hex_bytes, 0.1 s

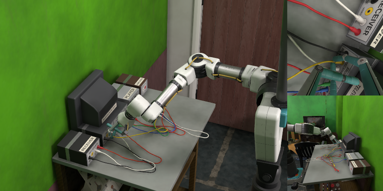R -169 1409 1722, -46 84 28, -73 -54 42, 34, tips 0 53 154, 6 -5 196, -9 -2 197. Base. Camera 1454, -1 56 83, 100 1 0

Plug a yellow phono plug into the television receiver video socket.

7F984381E800800800CA380080080080880D8037FC80E805800800800
